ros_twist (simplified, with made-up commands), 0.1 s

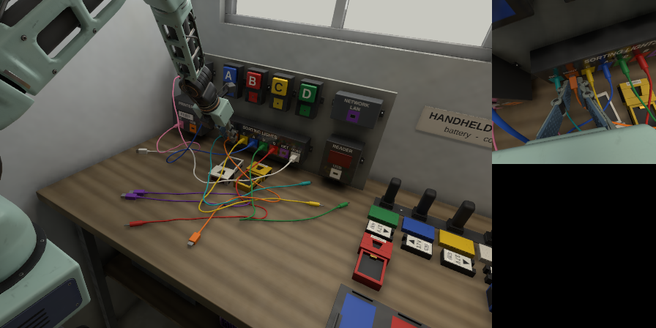R 724 96 881, 62 1 -79, 2 -100 0, 16. Base. Camera -10 -394 1307, 75 42 -52, 53 -84 8

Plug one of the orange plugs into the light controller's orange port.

twist: {linear: {x: 0.014, y: 0.002, z: 0.001}, angular: {x: 0.00, y: 0.00, z: 0.00}}
gripper: {position: 0.000}
cmd_vel: {linear: {x: 0.000, y: 0.000}, angular: {z: 0.00}}
